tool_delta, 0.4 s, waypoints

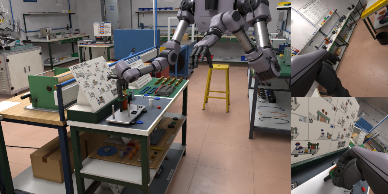R -166 488 1587, 0 100 3, -17 -3 98, 33, tips 15 23 124, 23 71 125, 5 70 125, -12 41 60, -27 38 54. L 241 228 1165, -1 98 -21, 84 12 52, 96, tips 15 12 123, 26 -105 124, 5 -106 125, -16 -106 122, -40 -102 103. Base. Camera 1424, -1 30 95, 100 2 0

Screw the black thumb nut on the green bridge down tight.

R500501500499504390501t500500500i500500500m500501501r500499505l500499505 L500500500500501500500 B500500500
